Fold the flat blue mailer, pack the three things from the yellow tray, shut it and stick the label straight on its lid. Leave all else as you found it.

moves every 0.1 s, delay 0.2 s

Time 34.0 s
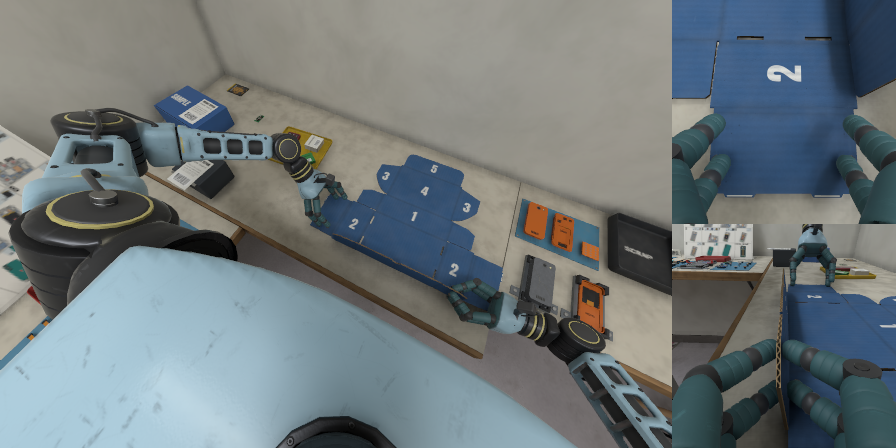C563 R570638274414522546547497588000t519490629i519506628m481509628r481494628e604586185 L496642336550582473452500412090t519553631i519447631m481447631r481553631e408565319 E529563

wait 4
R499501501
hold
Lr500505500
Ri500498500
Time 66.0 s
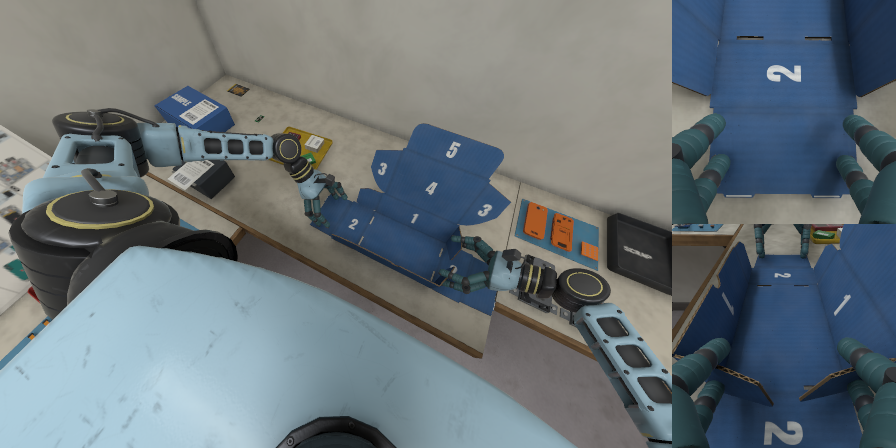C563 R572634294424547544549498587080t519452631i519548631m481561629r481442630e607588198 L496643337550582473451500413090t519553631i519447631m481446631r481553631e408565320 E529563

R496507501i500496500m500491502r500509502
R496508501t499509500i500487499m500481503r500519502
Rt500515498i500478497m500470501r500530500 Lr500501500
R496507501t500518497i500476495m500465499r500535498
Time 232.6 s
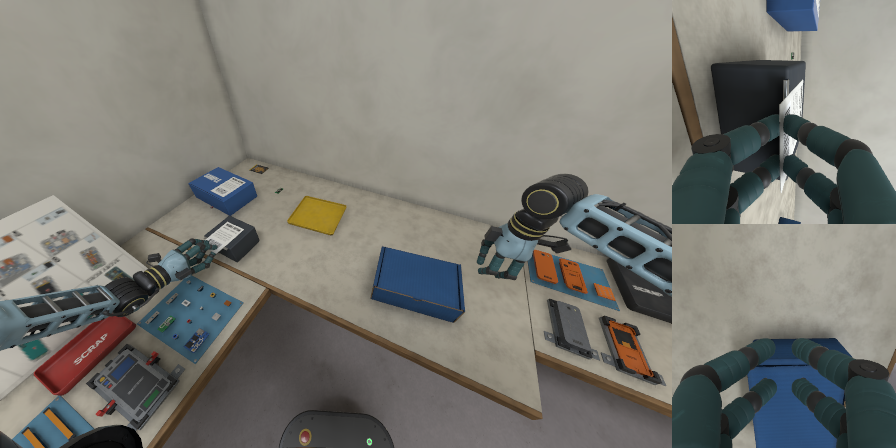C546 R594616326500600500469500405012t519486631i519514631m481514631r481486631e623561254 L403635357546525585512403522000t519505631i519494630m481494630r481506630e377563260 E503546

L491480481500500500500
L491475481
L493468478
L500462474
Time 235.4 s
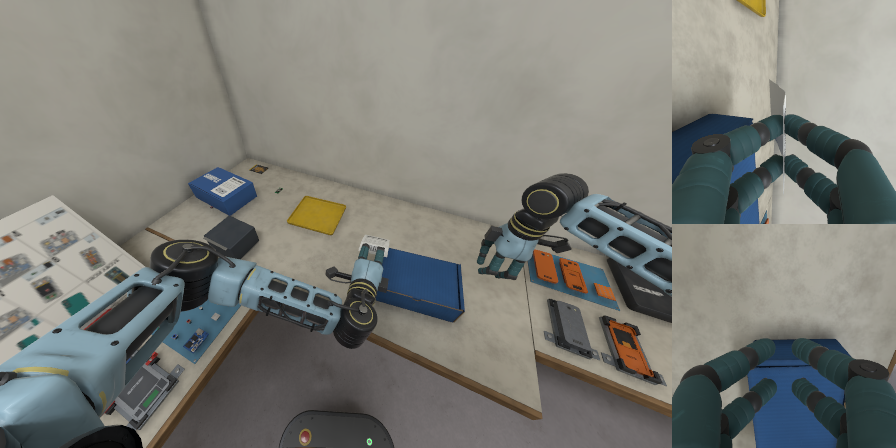C546 R594616326500600500469500405012t519486631i519514631m481514631r481486631e622561254 L524618339529526592508404525000t519505631i519495630m481495630r481506630e436581300 E503546

L548498470
L545498472498501500500i500520488m500520488r500479487
L537498477498501500500
L527498483
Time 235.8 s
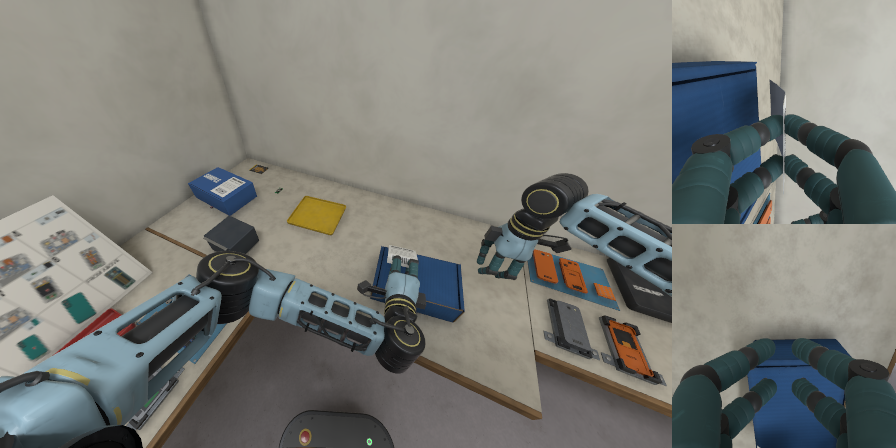C546 R594616326500600500469500405012t519486631i519514631m481514631r481486631e622561254 L543618328528529591509404528000t519505631i519495630m481495630r481506630e453585296 E503546

L515499489
hold
hold
hold
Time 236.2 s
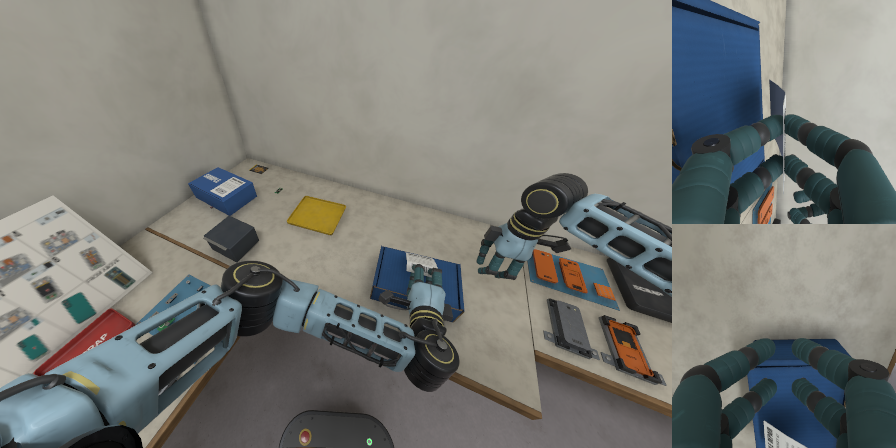C546 R594616326500600500469500405012t519486631i519514631m481514631r481486631e622561255 L552617323529531591509405529000t519505631i519495630m481495630r481506630e464586292 E503546

hold
hold
L498499500
L497499500
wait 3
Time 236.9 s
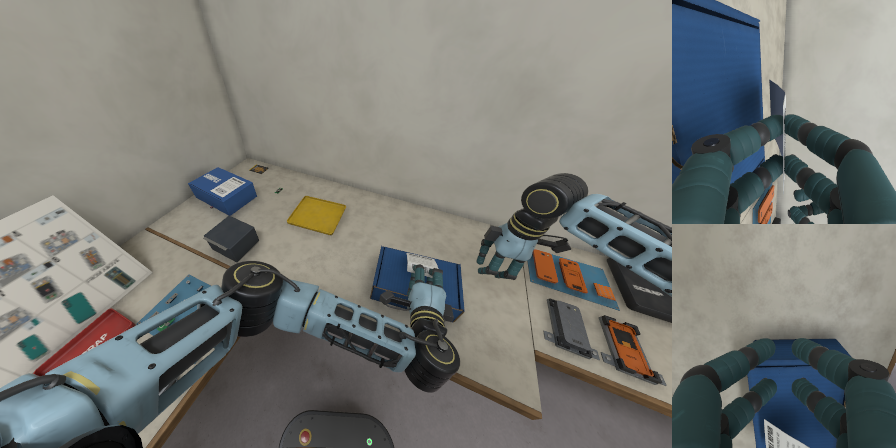C546 R594616326500600500469500405012t519486631i519514631m481514631r481486631e622561255 L552617323529531591509405529000t519505631i519495630m481495630r481506630e464586292 E503546

L499499499
hold
R498499499 L499500499
R492500502 L499505499499500500500
R484501506 L499511498498500501500
R471502512 L499516498497500501500
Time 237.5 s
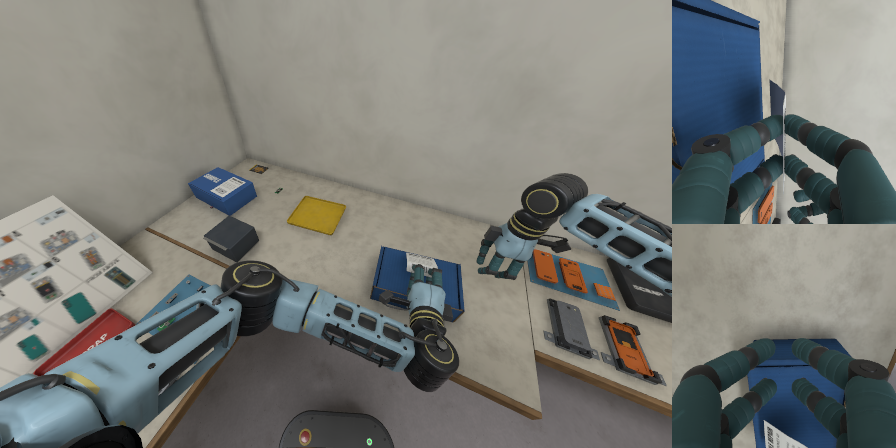C546 R594616326500600500469500405012t519486631i519514631m481514631r481486631e622561255 L552618323529531591509405529000t519505631i519495630m481495630r481506630e464586292 E503546

R460502517 L498519498
R450503521 L498518498498500500500
R445503523500500500500 L498516498
R442504524 L499512498
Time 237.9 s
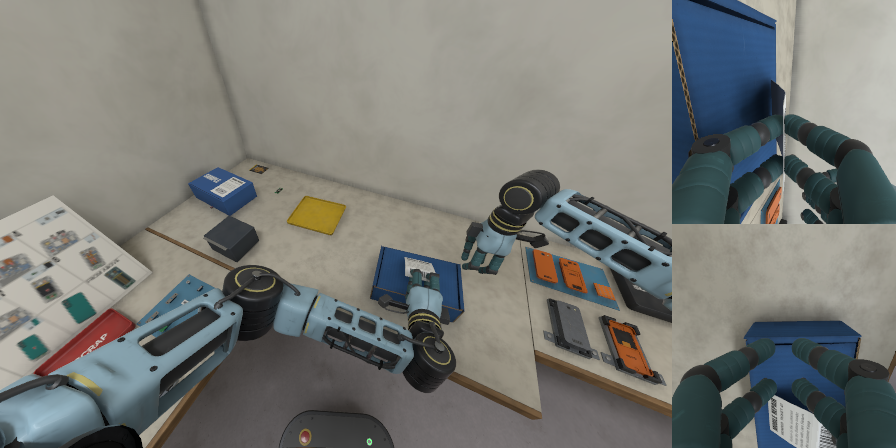C546 R584617331500600500469500405012t519486631i519514631m481514631r481486631e619563261 L552623323528534590510406532000t519505631i519495630m481495630r481506630e464588291 E503546

R444506523 L499510499
R455514518 L500506499
R469522511e480508518
R484527505
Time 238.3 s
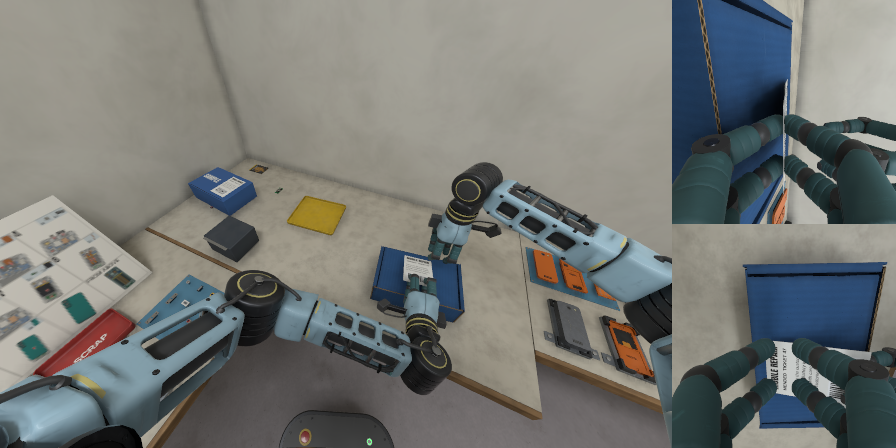C546 R567618338500600499469499405012t519486631i519514631m481514631r481486631e609567274 L552627322528534590510406533000t519505631i519495630m481495630r481506630e464590290 E503546

R493526501
R498520499 L499500499
R499515499
R499511499
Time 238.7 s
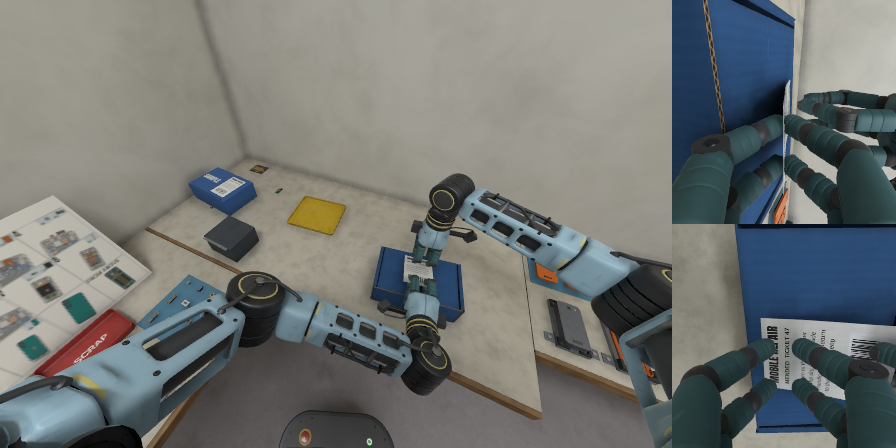C546 R560628341500600499469499405012t519486631i519514631m481514631r481486631e604570279 L552628322529534589510406533000t519505631i519495630m481495630r481506630e465590289 E503546

R499509499
R499509498
R499508498
hold
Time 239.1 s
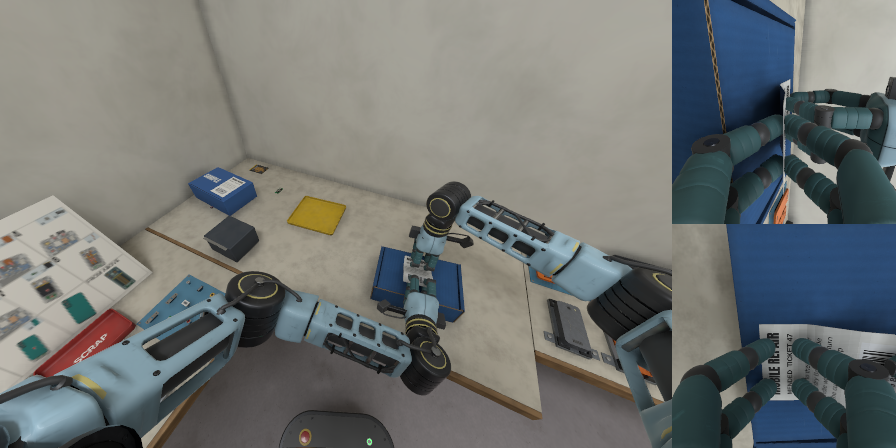C546 R560632341500600500469500405012t519486631i519514631m481514631r481486631e603572279 L552628322529534589510406533000t519505631i519495630m481495630r481505630e465590289 E503546

L499499499t500489495i500515492m500515492r500484491
Rr500499501 L499498499t500496499i500505498m500505498r500494498
Rt500499501 L499496499t500501500i500499500m500499500r500501500
L499495499t500503500i500497500m500497500r500503500
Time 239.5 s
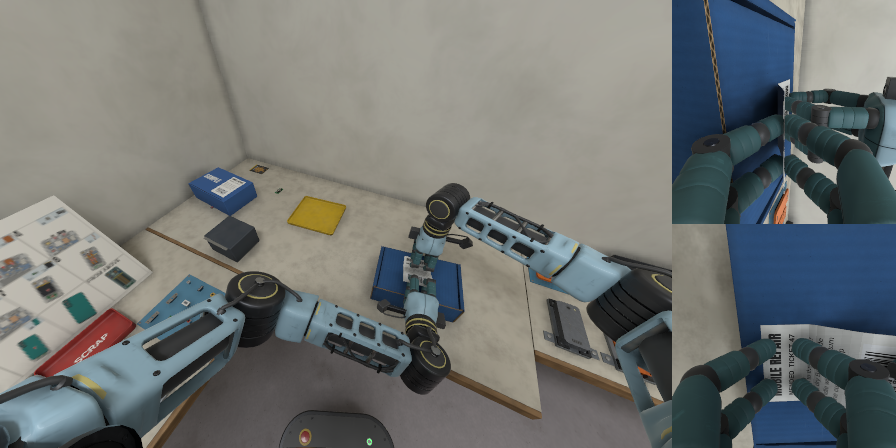C546 R560632342500600501469501405011t519487630i519514631m481514631r481487630e603572279 L552629323529534589510406533000t519505631i519495630m481495630r481506630e465590290 E503546

L499495499t500500499i500500499m500501499r500500499
L499495499t500502499i500499499m500499499r500501499
L499496499t500509500i500492500m500492500r500508500
Rt500498502r500498502 Lt500511501i500489500m500487501r500512501
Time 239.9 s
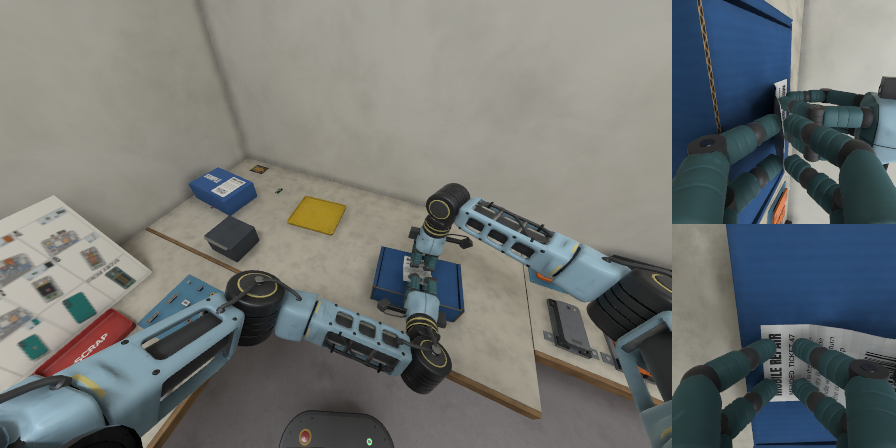C546 R560632342500600501469501405011t519487630i519514631m481514631r481487630e603572279 L552627323529534589510406533000t519507631i519491631m481492631r481508630e465590290 E503546

L499498499t500509501i500488500m500490501r500509501
Li500491499m500495500
Li500494499m500499500r500502500
Rr500498501 Lt500501500
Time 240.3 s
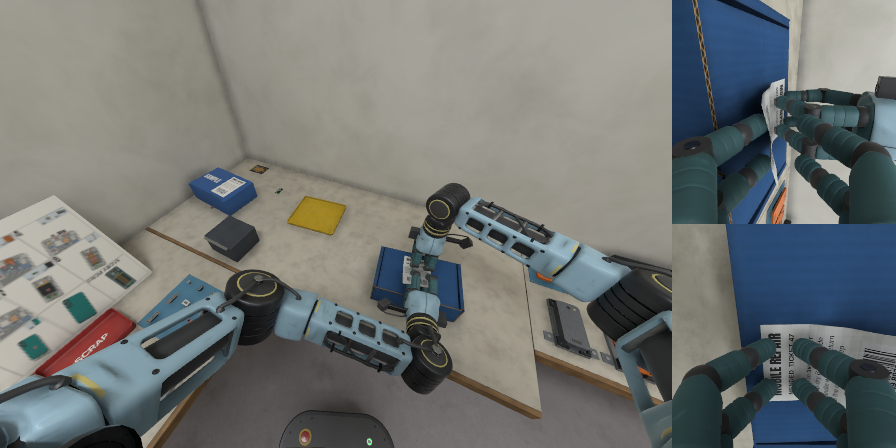C546 R560632342500600501469501405012t519486631i519514631m481514631r481487631e604572279 L552627323529534589510406533023t519518631i519479631m481481631r481517631e465589290 E503546

Li500499500
Rr500497501 Li500501500
Rt499497501 L498499497i500502500
L496499491i500503500
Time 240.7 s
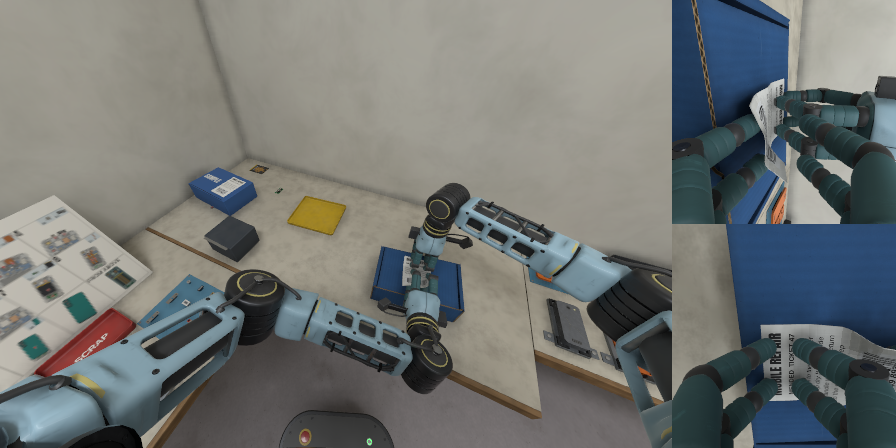C546 R560632342500600501469501405011t519487631i519514631m481514631r481487631e603572279 L553627323529534589510406533028t519519631i519475630m481480631r481519631e465589290 E503546

L494498485i500504500
L492498478i500506500e499500500
Rt500494502r500494502 L489499473t500503500i500504499m500498500r500503500
R501506500i500499500r500495502 L485501469
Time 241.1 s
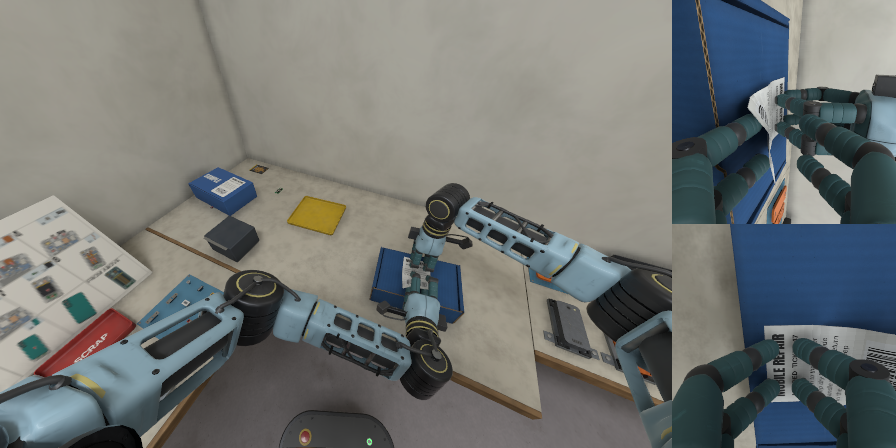C546 R559632341500600501469501405010t518489630i519514631m481514631r481489630e603572279 L552626321529534589510406533028t519519631i519476632m481481631r481519631e464590290 E503546

L483503471t500503500i500501499m500496500r500504500
Rt501494502r500494502 L484503475t500502500i500500499
R501503500 L488502482m500498500
R501497499t501493502r500493502
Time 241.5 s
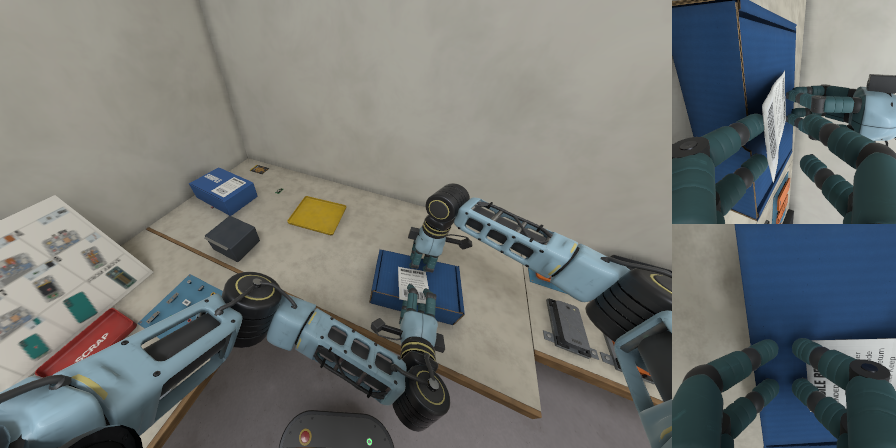C546 R560633342500600500469500405010t518488630i519514631m481514631r481488630e604573279 L547627310529534589510406533028t519522631i519479631m481478631r481522631e463591290 E503546

R499491495 Li500499500
R497486489t501494502r500494502
R493485480t500501500r500501500 Li500499500
R491490472t500504499r500503499 Li500499500
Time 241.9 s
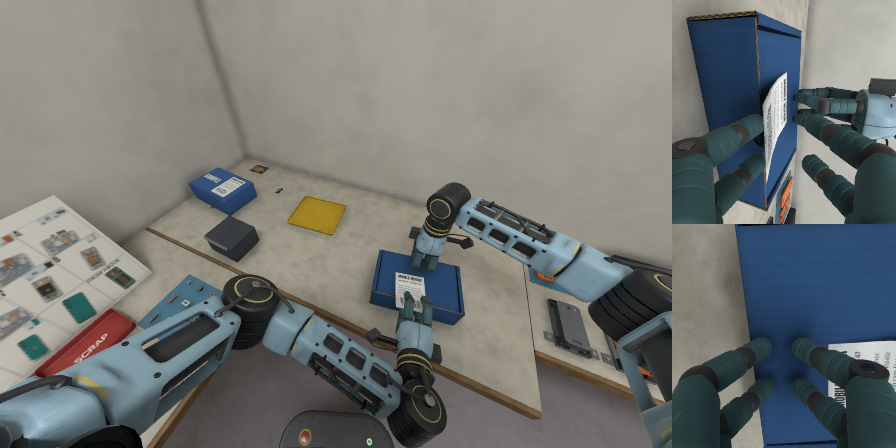C546 R559631340500600500469500405016t519482632i519514631m481514631r481483632e604572278 L545627307529535589510406533029t519523631i519478631m481477631r481523631e461592289 E503546

R489496468r500504499 Li500499500
R490500469 L499500499i500499500
R491504475
R494508482
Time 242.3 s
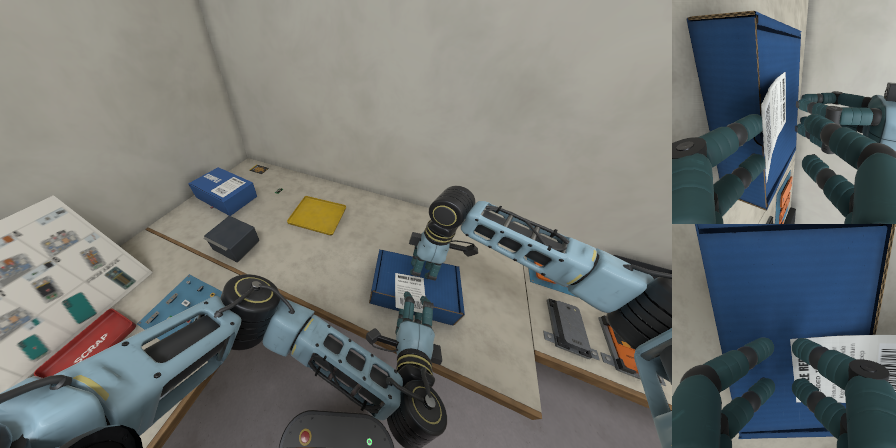C546 R557628333500600501469501405013t519485632i519514631m481514631r481484632e607571275 L545627306529534589510406533030t519523631i519477631m481477631r481523631e462592289 E503546

R496510489
R497510494 Li500499501
R498510496
R498510497 Li500500501
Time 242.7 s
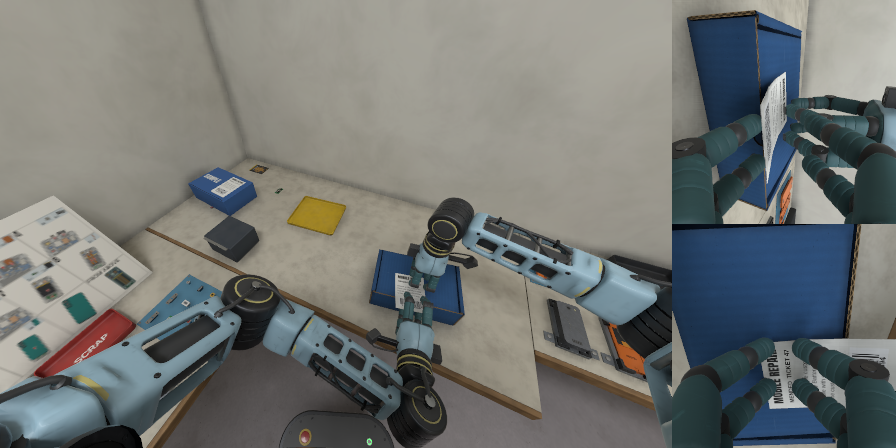C546 R555630326500600500469500405013t519485631i519514631m481514631r481486631e609572272 L545627306529534589510406533030t519523631i519477631m481477631r481523631e462592289 E503546

R499508498
Li500501500
Rt499500500
hold
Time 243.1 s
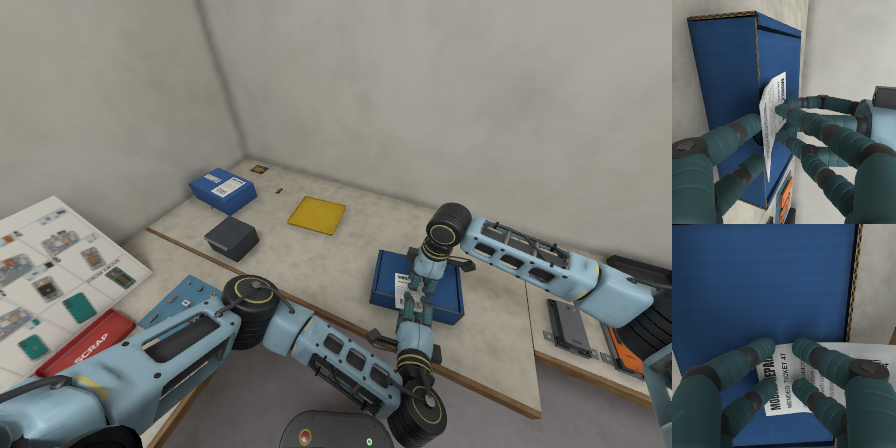C546 R555633326500600501469501405012t519486631i519514631m481514631r481486631e609573272 L545627307529534589510406533031t519523631i519476632m481477631r481523631e462592289 E503546

Li500501499
hold
Li500501499
Rr500499501
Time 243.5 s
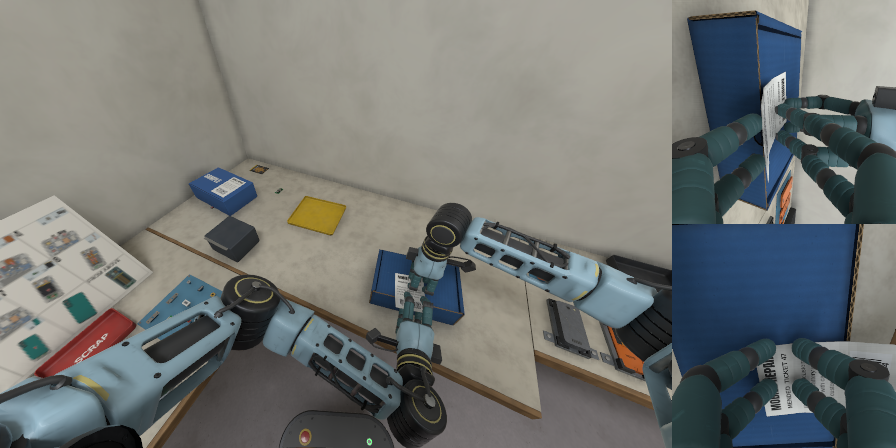C546 R555633326500600501469501405011t518486631i519514631m481514631r481486631e609573272 L545627307529534589510406533031t519523631i519476631m481477631r481523631e462592290 E503546

Li500501499
R499505498i500501501 L498499500
R499499498t500499501 L493498501i500501500
R499492498 L485496504
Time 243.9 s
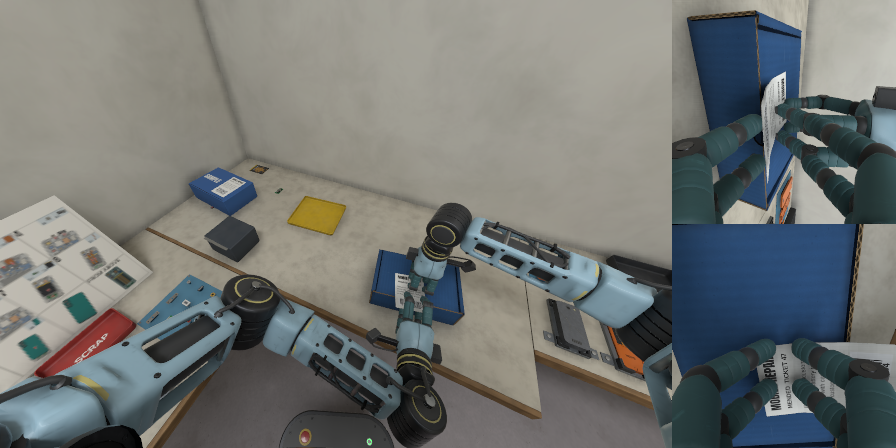C546 R555633326500600501469501405011t518486631i519514631m481514631r481486631e609573272 L545627307529534589510406533031t519523631i519477631m481477631r481523631e462592290 E503546

R500479498r500499501 L473492508
R504468498t500498500i500501500m500502500r500498500 L463489512
R515464492t500499500 L455486514
R529468486t500497499i500504499m500504500r500497499 L451486516
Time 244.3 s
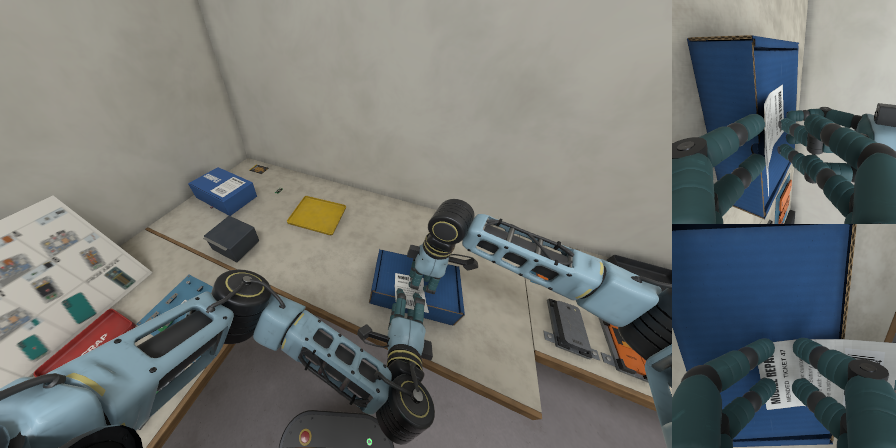C546 R555629325500600500469500405013t518485632i519515632m481514631r481485632e609573272 L539626308529535589510406533030t519523631i519477631m481477631r481523631e457591291 E503546

R544476479 L452486516i500499500
R553483475t500496500i500505500m500504500r500496500 L455487516
R558487473 L463489513
R558488473t500496500i500504500m500504500r500496500 L472492509
